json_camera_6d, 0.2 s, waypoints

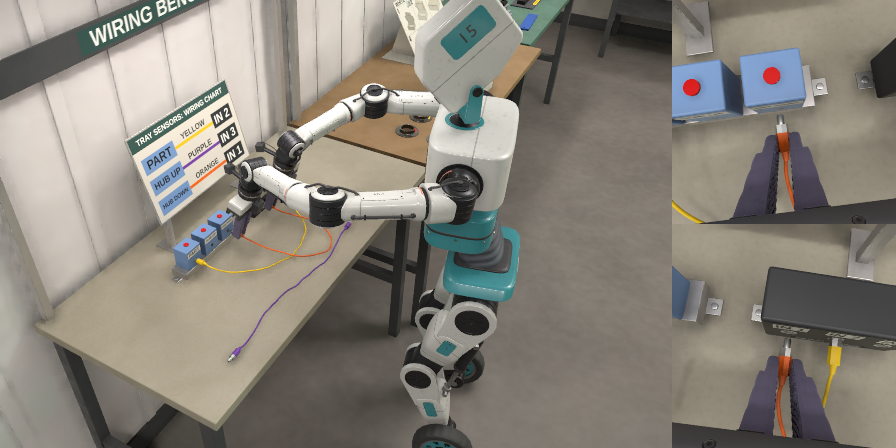R -204 -63 1985, -30 63 72, 50 -54 68, 14. L -284 23 1877, -27 65 71, 49 -54 68, 13. Base. Camera 2106, 0 -78 -62
{"right": {"position": [-0.204, -0.063, 1.985], "rotation": [-0.815, -0.560, 0.152, 0.498, -0.539, 0.680], "gripper": 0.014}, "left": {"position": [-0.284, 0.023, 1.877], "rotation": [-0.826, -0.536, 0.173, 0.493, -0.541, 0.681], "gripper": 0.013}, "base": [0.000, 0.000, 0.000]}

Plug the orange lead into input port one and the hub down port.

{"right": {"position": [-0.210, -0.064, 1.989], "rotation": [-0.814, -0.560, 0.152, 0.498, -0.539, 0.680], "gripper": 0.000}, "left": {"position": [-0.289, 0.021, 1.879], "rotation": [-0.826, -0.536, 0.173, 0.493, -0.541, 0.681], "gripper": 0.000}, "base": [0.000, 0.000, 0.000]}
